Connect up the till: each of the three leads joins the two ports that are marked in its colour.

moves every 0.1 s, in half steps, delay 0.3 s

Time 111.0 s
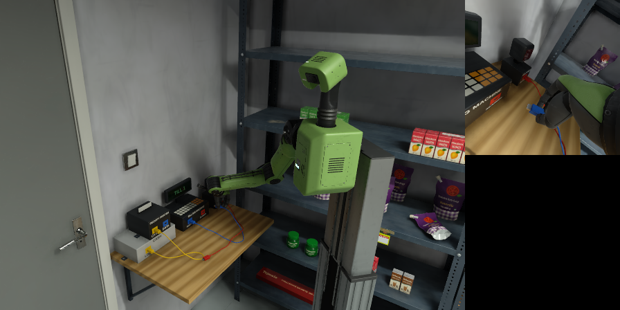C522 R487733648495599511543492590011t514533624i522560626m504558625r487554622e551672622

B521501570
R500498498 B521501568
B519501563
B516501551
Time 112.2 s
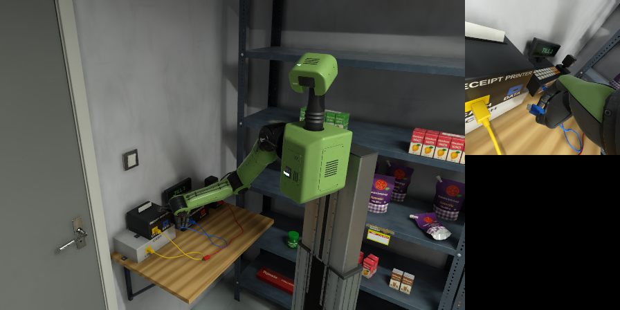C522 R442732601492599509511492599011t514533624i522560626m504558625r487554622e511672597

hold
hold
R510498492500512506500
R519496482500526510500
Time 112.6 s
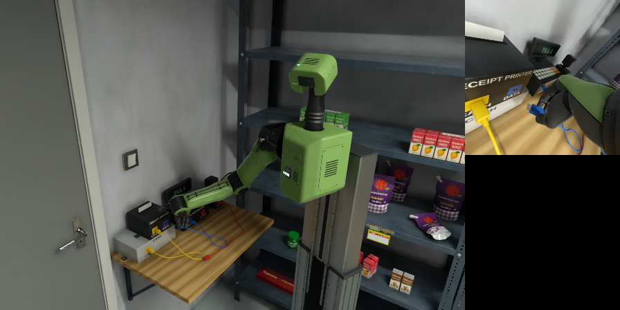C522 R442733600492599509511492599011t514533624i522560626m504558625r487554622e511672597

R523496475501534513500
R519496474501534513500
R517496473499532514500
R515498473501532513500
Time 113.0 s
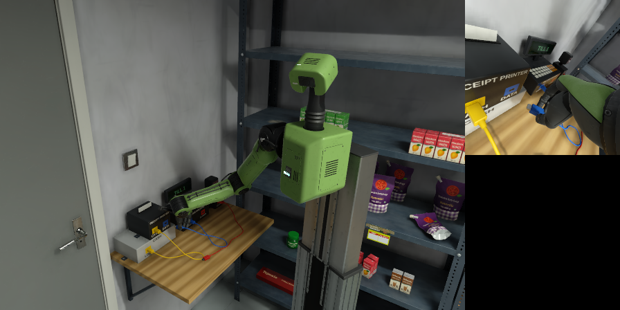C522 R444732599489599510519493598011t514533624i522560626m504558625r487554622e512673597

R513500474500528510500
R510500478500524508500
R505498487500514506500
hold
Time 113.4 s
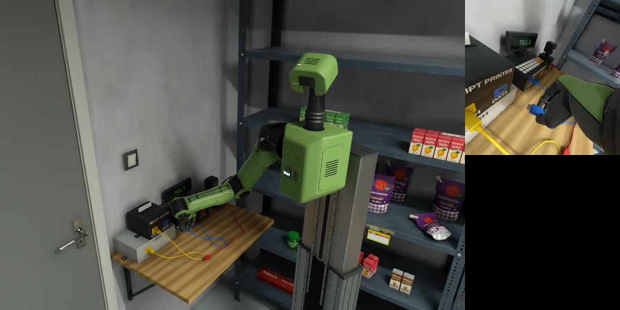C522 R447732594482598513542496591011t514533624i522560626m504558625r487554622e512675593

R500500500
hold
R493500502500500498500
R465504516500508490500
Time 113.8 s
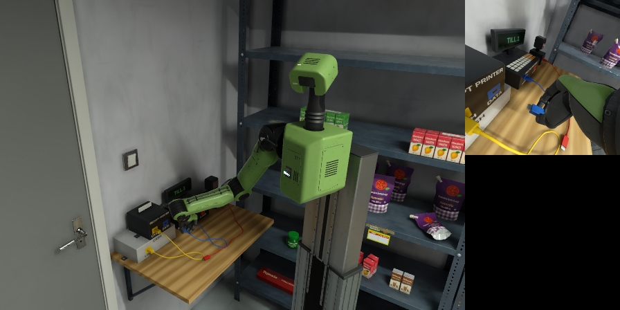C522 R448731591480597515552498585011t514533624i522560626m504558625r487554622e511676590

R434504531499516481500
R425498535494520474500t503519494i499487496m500495498
R436492531490520473500t503521493i498486495
R458492527490514481500t504523491i498485494m500494497
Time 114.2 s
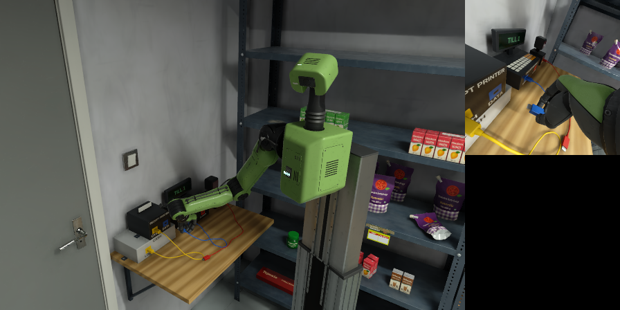C522 R446732593483597515554496584011t514533624i522560626m504558625r487555622e508676588

R474494522492508492500t504525491i498483494r500497499
R483496516
R486498513498500501500t503519494i499487495m501495498
R489500510498500501500t503518494i499486495
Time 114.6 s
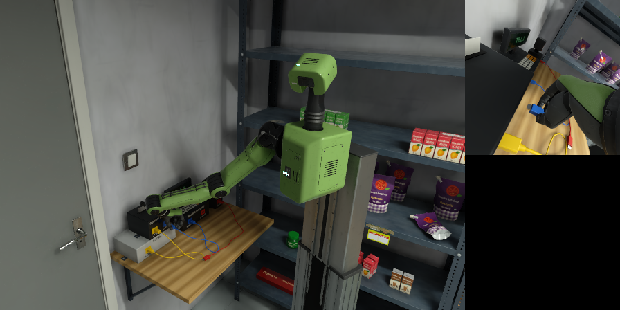C522 R433731599501599511563490577010t514534624i521560626m504557625r487554622e488666578

R490500506500500502500
R491500504500500502500
R493498504t503520493
R493498504500500502500t503522493i499485495m500494498
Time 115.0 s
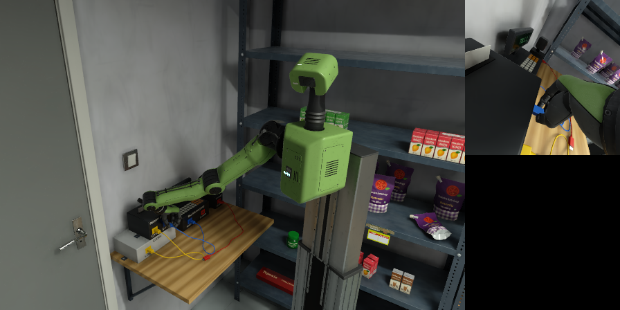C522 R430731602502600508564493577010t514533625i521560626m504557625r487554622e483662577

Rt504524491i499483494m500494497
Rt504525491m501493497
hold
hold
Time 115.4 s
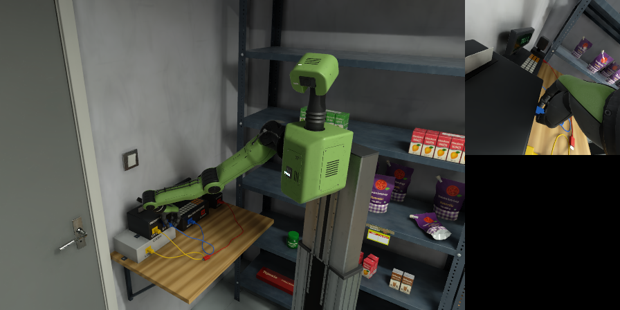C522 R430731602501600507564494577010t513534624i521561626m504557625r487554622e482661577

R493500504500498502500
R488500505
R488498505499500504500
hold
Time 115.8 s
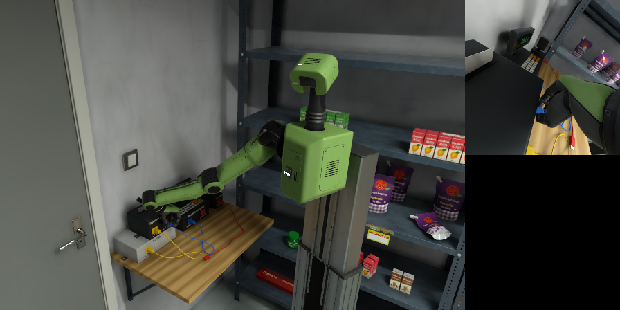C522 R429731602501600507564494577010t513534625i521561627m504558625r487554622e482661577

hold
R486498507499498504500
R482498508
R477498509499498506500
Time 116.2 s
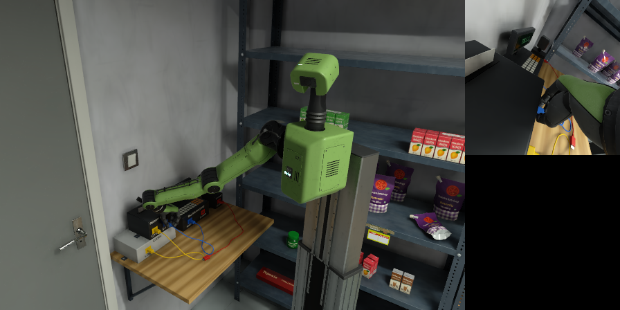C522 R429731602500600507564494577010t513535624i521561627m504558626r487554622e482660576

R473498508498498508500
R469498509498496508500
R471498507
R473498508498498508500e493492502
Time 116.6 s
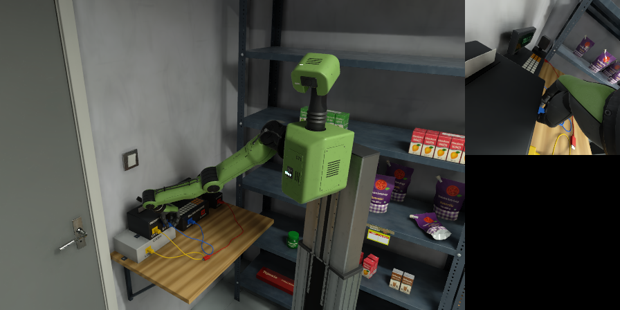C522 R428731602499600506563496577010t513535624i521562627m504559626r487554622e481660576

Re496488501
hold
hold
R482498506501498504500
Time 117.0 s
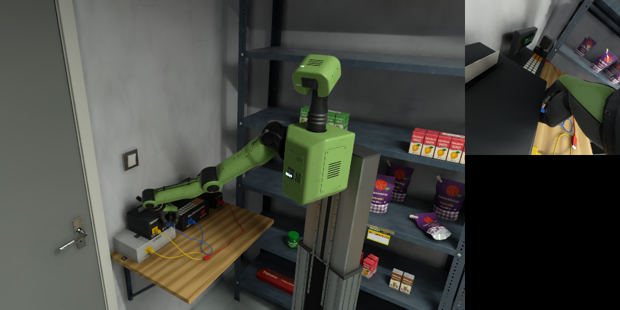C522 R428731603498600505563497577010t512536624i521563627m503559626r487555622e480659576

R489500503502500500500
R497500503502500499500
R504500501502500499500
R506500500502500499500
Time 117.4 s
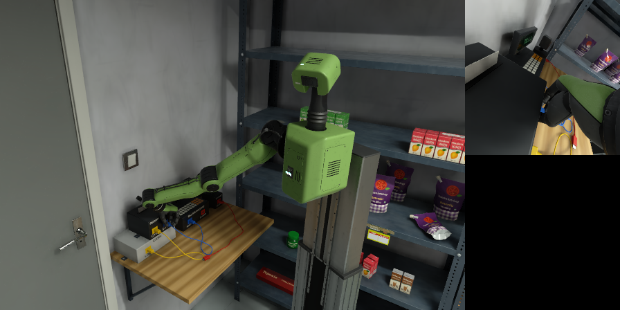C522 R428731603498600505563497577010t512536624i521562627m503559626r487555622e480658576

R507502498502500499500
R507502496t503518494i499485495m500494498r501497500
Rt503519493i499484494m500493497
Rt503522492i499483494
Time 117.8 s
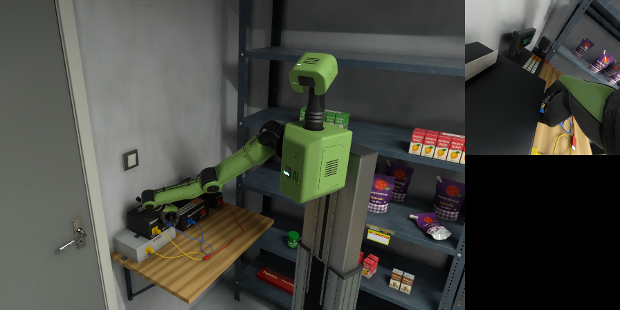C522 R428731602500600507564494577010t514535625i521561627m504558626r487554622e482660577

R505500497t503524491i498482494m500493497
Rt503526490i498482493m500493497r500498499
R502500500500500500500
R500500500i498482493
R500498500t503518493i498488495m501498498r500502500
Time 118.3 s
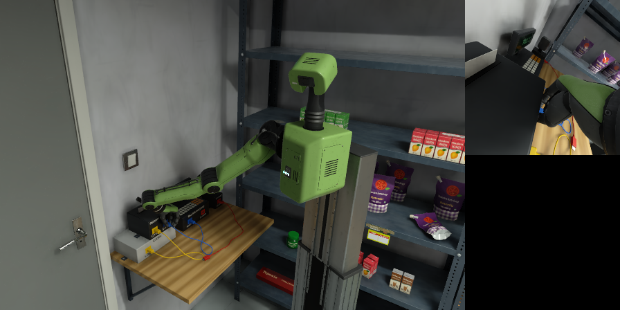C522 R428731602500600507563494577010t514534625i522560627m504557625r488552623e482660577

Rt501503498i499499498m500506500r500509500
Rt501493499i499506499m500511500r500511499
R500500500t501492500i499507499m500511501r501510499
Rt501491500i499507499r500510499
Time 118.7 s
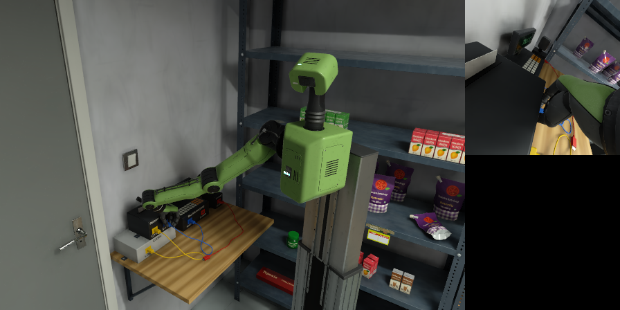C522 R428731603500600507563494577010t514534625i522561626m504557625r487554622e482660577

Rt500496500i499503500m500502500r500506500
Rt500499500i500501500
R500494498t500497500i500503500m500504499r500505500
R506466491504502493500m500504500
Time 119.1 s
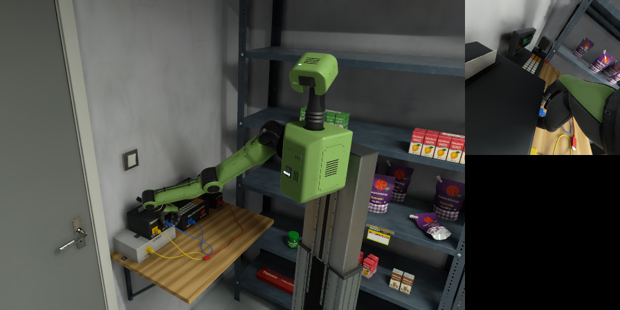C522 R428731603500600507563495577028t515525624i521568625m504568626r488567621e482660577

R515440483503504486500t500497500i500503500
R509442473497512481500
R500460467487522478500
R498468458479526476500
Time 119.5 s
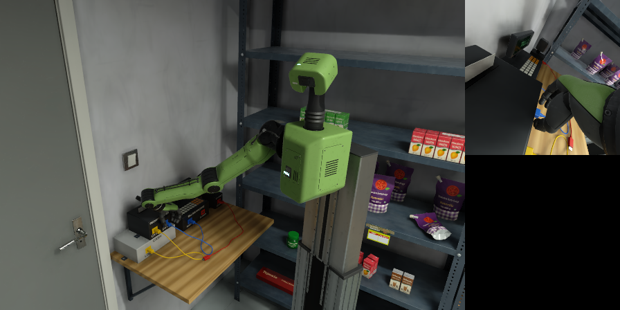C522 R429726602503600508564492576034t515523624i521571625m504572625r488572621e482660577

R503470453479522476500
R506478467485512484500
R505490487493504494500
hold
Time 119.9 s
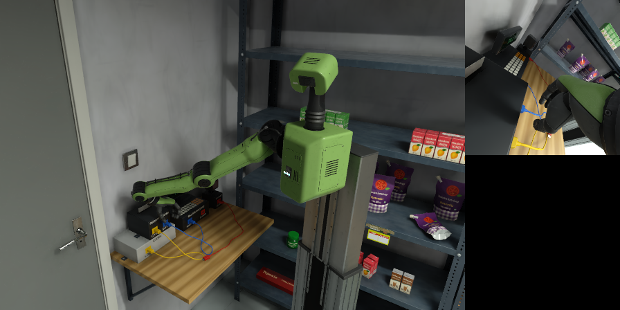C522 R430718594519598497573488568035t515522624i521572625m504572625r488573621e474651572

hold
hold
hold
hold
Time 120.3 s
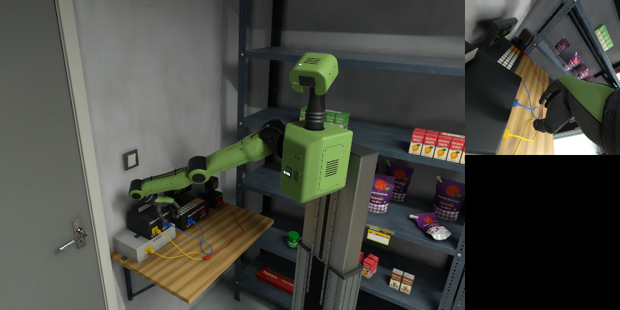C522 R432716591523597492574488566035t515522624i521572625m504572625r488573621e469645569

R500498502
hold
R500500502
hold
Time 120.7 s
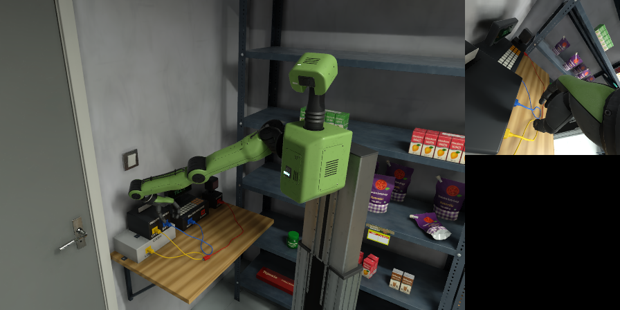C522 R431716591523597492574488566035t515522624i521572625m504572625r488573621e469645569

hold
B498500503
B494500514
B487500530
R501498496 B480499546
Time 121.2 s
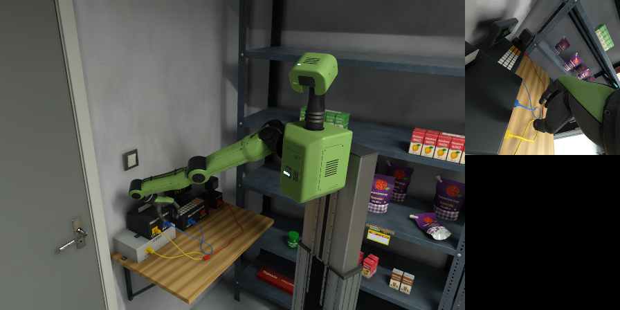C522 R431716591523597492574488566035t515522624i521572625m504572625r488573621e469645569

B475499559
B471498568
R502500499 B468498574
R500500498 B467498576
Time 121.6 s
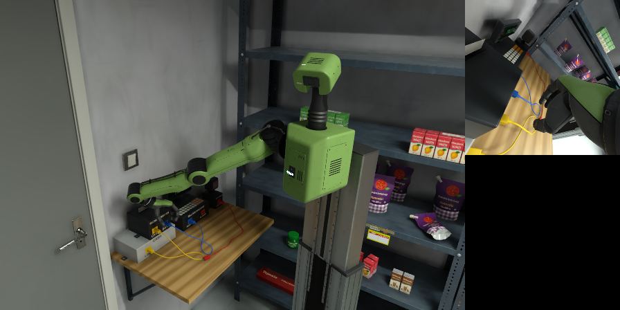C522 R431716583524597493569488571035t515522624i521572625m504572625r488573621e470645563

R500500500 B468498573
B470498569
B474498560
B479499548
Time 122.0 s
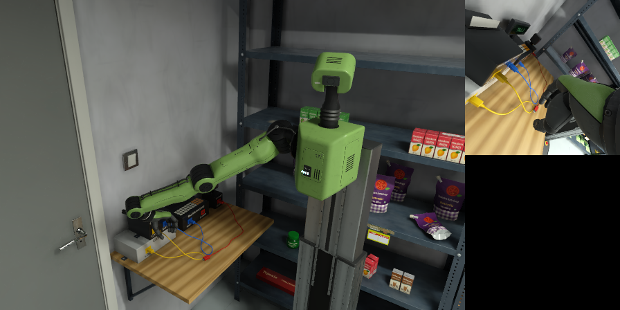C522 R434716558524597498553488584035t515522624i521572625m504572625r488573621e476645547

R498502501 B486499532
B493500516
R497502503
hold
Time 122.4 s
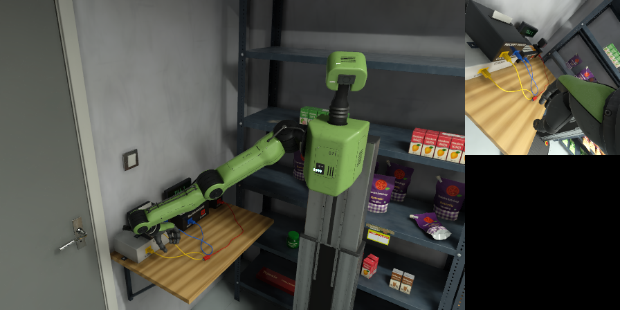C522 R440716538524597503538488592035t515522624i521572625m504572625r488573621e484645535

R498500500
hold
hold
hold
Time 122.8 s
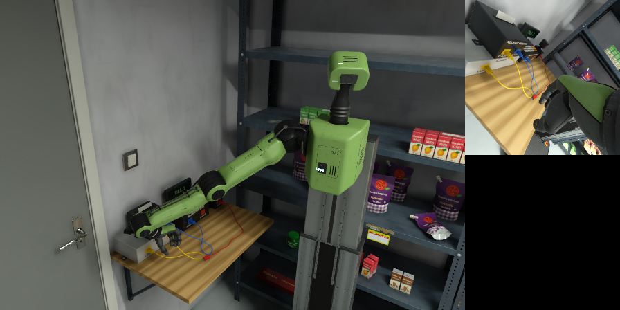C522 R441716536524597503535488593035t515522624i521572625m504572625r488573621e485645534

hold
R506534516503484503500
R516564535507470506500
R530578547509462506500
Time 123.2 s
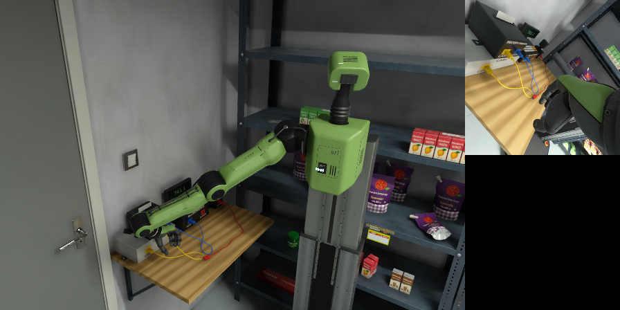C522 R441716536524597503535488593035t515522624i521572625m504572625r488573621e485645534

R533568548506462508500
R544560548506460510500
R549550550503460511500
R557542551501462511500
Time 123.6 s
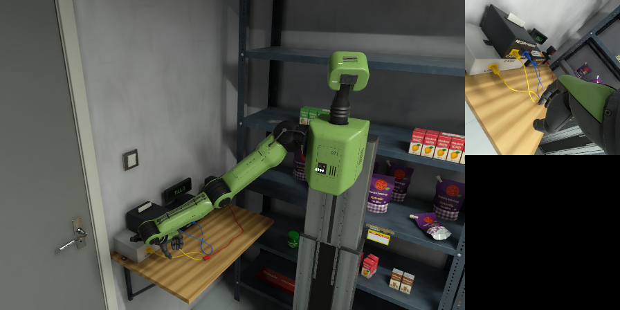C522 R443726542520597511520485597035t515522624i521572625m504572625r488573621e492658542

R563536555500462510500
R570530559498462510500
R573526562494462509500
R574524566492462508500
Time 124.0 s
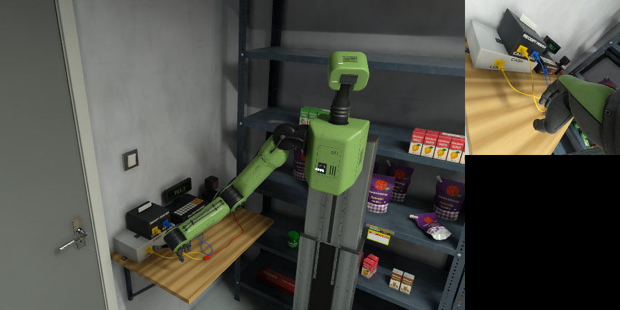C522 R453737553509598518493483598035t515522624i521572625m504572625r488573621e505673563

R573524570488464507500
R574524574486464505500
R570522575483466502500
R559520570484470498500
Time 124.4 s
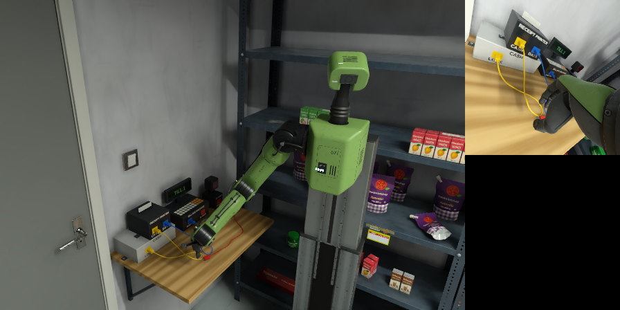C522 R466742565497599515468485594035t515522624i521572625m504572625r488573621e519674589

R546518557486476497500
R527512534
R512504511496496499500
hold
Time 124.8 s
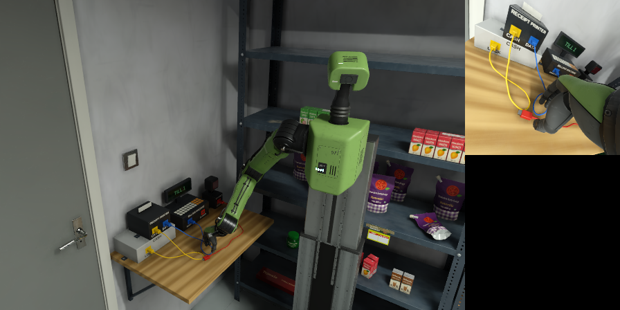C522 R480746580493600503447493584035t515522624i521572625m504572625r488573621e528663613

hold
R484514490502504500500t500504500i500497500m500496500r500497500
R468530480502506499500t500505500i500496500m500495500r500496500
R465542475501504496500i500496500r500496500
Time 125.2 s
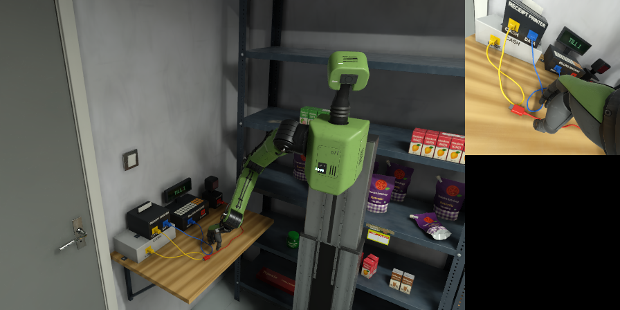C522 R483748584494600499442497581035t515522624i521572625m504572625r488573621e529658618

R472546479499502496500i500499500m500499500r500497500
R482538489497502497500t501510498i500495499m500498499
R491528496499502498500t500502500i500499500m500499500
R496516499t501509498i500495499m500496499
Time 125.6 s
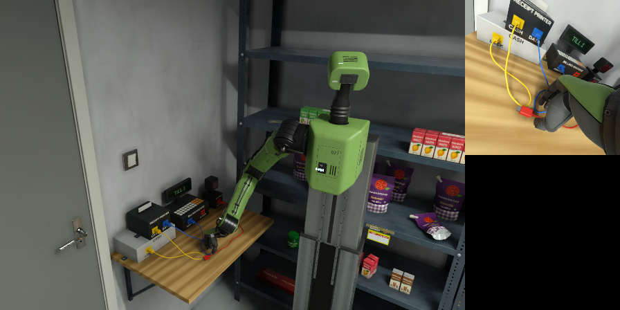C522 R479752582495600500444497583028t515526624i521569625m504568625r488570621e529664612

R498510500498500500500t499499501i500499501m500497501r500497500
R500506500t500501501i500497501m500496501r500496500
R500506502t500499500i500501500m501500500r500494500
Rt501511497i500494498m501496499r500494500
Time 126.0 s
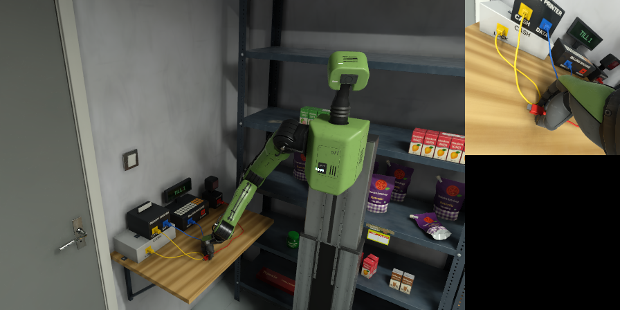C522 R476759580498600499445500583019t515532623i521565625m504566625r488567621e529669606

R500506500t502519493i500489496m500494498
Rt502521493i499488497m500493499r500497500
Rm500494499
R500504498i499488496
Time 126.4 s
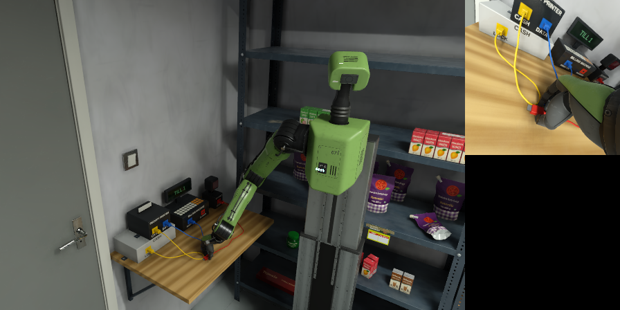C522 R476759580497600499445500583016t515533623i521563625m504564624r488562621e529669607

Ri500487496
Rm500494499r500498500
R500504498
R500498498500500500500
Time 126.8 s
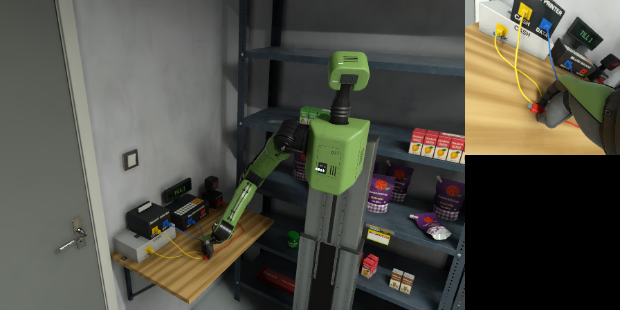C522 R476759580497600499444500583011t516537623i521564625m504563624r488560622e529669607

R500490498
R500478498501500502500
R502466499501498504500t501518493i499486496m501495498r500497499
R504446499502498507500
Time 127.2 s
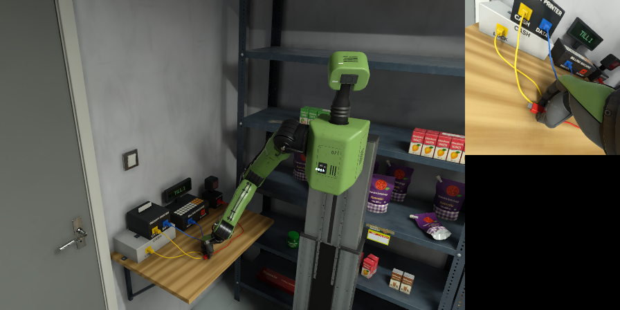C522 R476759580497600499444499583011t516537623i521564625m504562624r487560622e529668607

R504434499504498509500
R500452500
R500482500
hold
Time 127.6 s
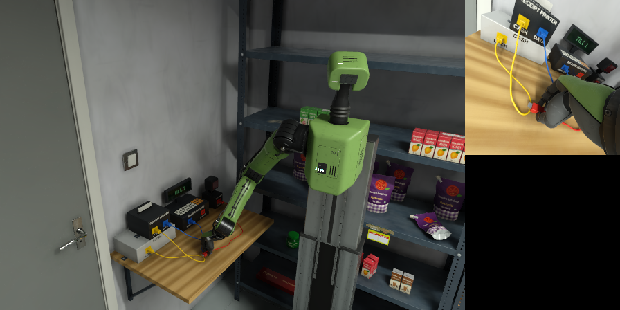C522 R476754580495600500444497583011t516537623i521564626m504561625r487559622e528665611

hold
hold
R500500500500500500500
R502500500
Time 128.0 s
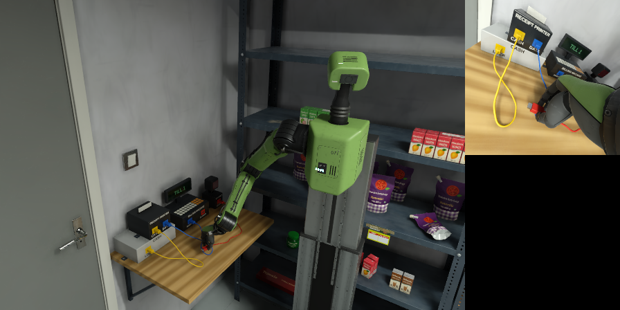C522 R476746580491600501443494582011t516537623i521564626m504561625r487559622e526662613

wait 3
R503468497512510503500
R508434494521520505500
R507416489527526507500
R506422491525526506500
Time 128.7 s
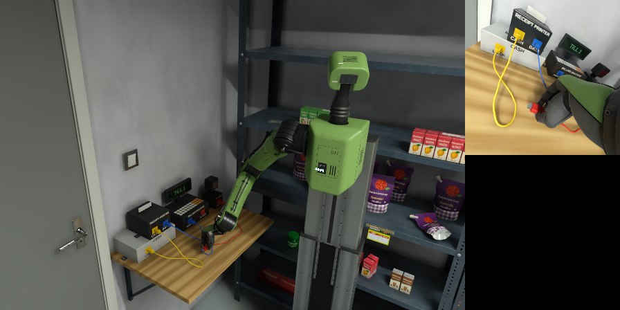C522 R476746580491600502444493582011t516537623i521564626m504561625r487559622e526662613

R503450495517518504500
R500478500
hold
hold
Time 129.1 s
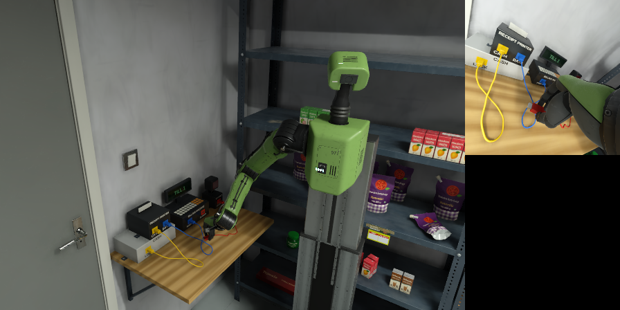C522 R478731579489597520459477588011t516537623i521564626m504561625r487559622e523663610

hold
R500500498 B501500498
B503500491
B506500481
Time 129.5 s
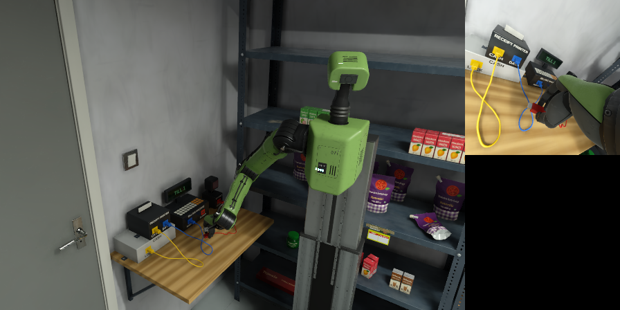C522 R478730579489597522461475588011t516537623i521564626m504561625r487559622e522664609

B510500469
R500500500 B514499459
R500500500 B517499449
B520499441
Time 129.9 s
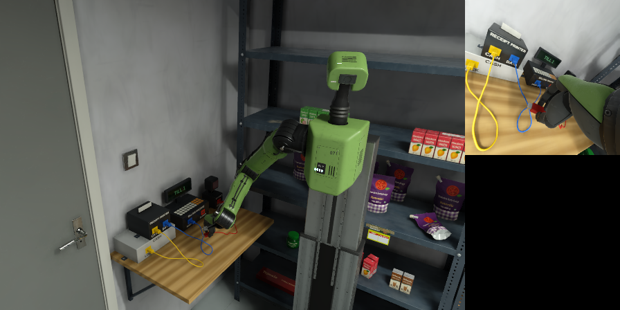C522 R478729582489597523463475590011t516537623i521564626m504561625r487558622e523664609

R500500500 B522499434
B525498426
R502500500 B526498421
B528498417
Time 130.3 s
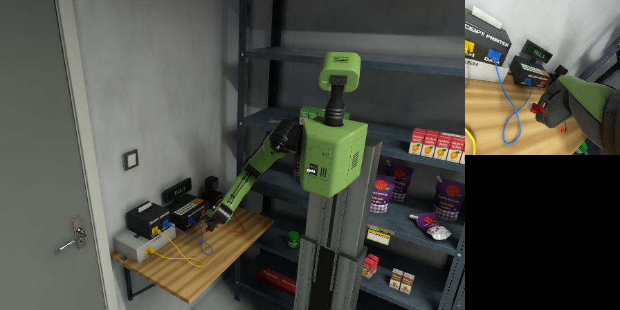C522 R480729594493597524477475594011t516537623i521564626m504561625r487558622e528664614

R500500500 B528498416
B529498414
B529497414
B528497416
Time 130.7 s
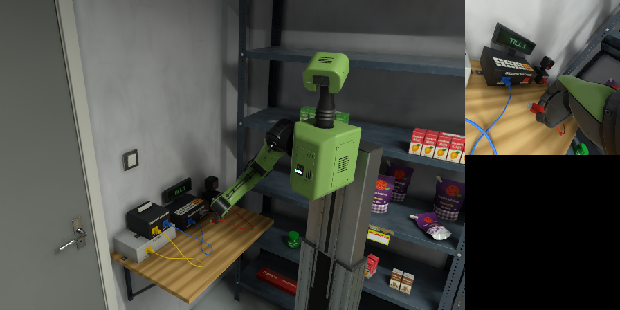C522 R486729611498597525499475597011t516537623i521564626m504561625r487558622e537664620

B527498421
B525498427
B524498431
R500500500 B521498438
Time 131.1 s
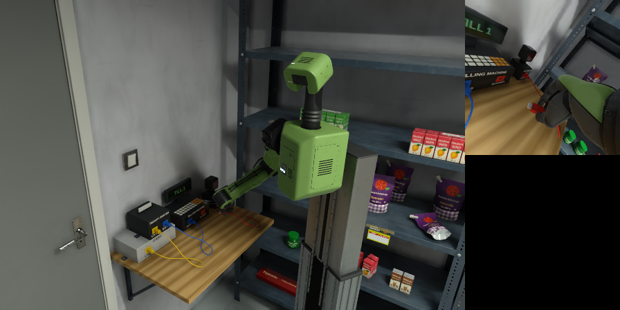C522 R495730626504597525519475595011t516537623i521564626m504561625r487558622e549664624

B518499448
B514499457
B511499467
R500498498 B508499477
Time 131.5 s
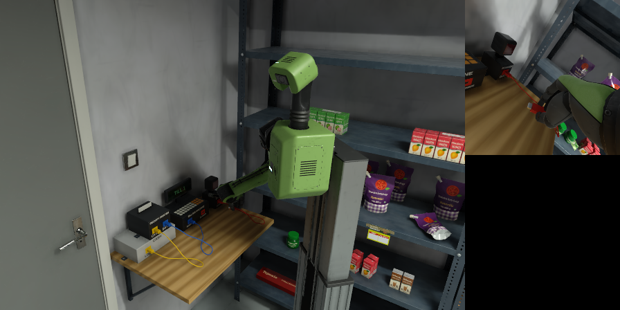C522 R508730639509597523539475588011t516537623i521564626m504561625r487558622e558664625

B504499488
R498498500
R498500500
hold
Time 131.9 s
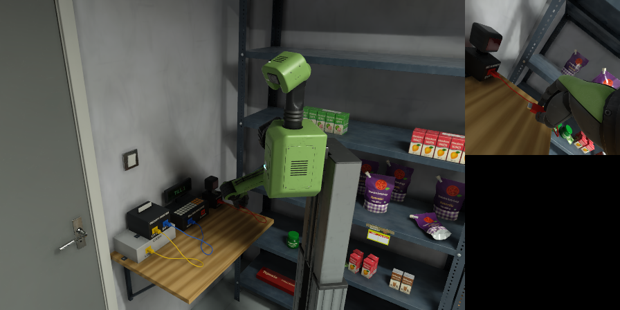C522 R513730643511597522547475585011t516537623i521564626m504561625r487558622e563664625

hold
hold
R476524498497508503500 B500500500
R453546497494518509500
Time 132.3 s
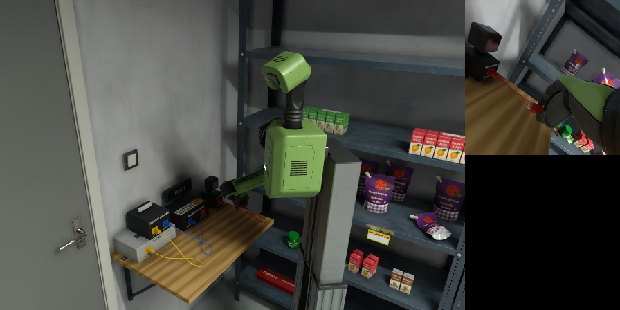C522 R513730643511597522547475585011t516537623i521564626m504561625r487558622e563664625

R439560495491522510500
R439558495491520510500
R448550495494518509500
R460538496494514507500
